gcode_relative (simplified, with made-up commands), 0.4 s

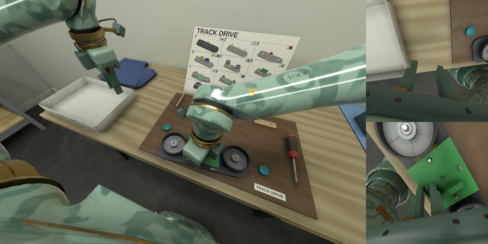R 336 36 63, 0 0 -100, 96 -30 0, 12. L 408 352 191, 0 0 -100, -39 -92 0, 35. Base. Camera 177 28 424, 59 23 -78, 36 -93 0

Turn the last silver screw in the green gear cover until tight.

T1 G91 G1 X0.4 Y0.2 Z0.5 A0.0 B0.0 C-24.8 S0.0
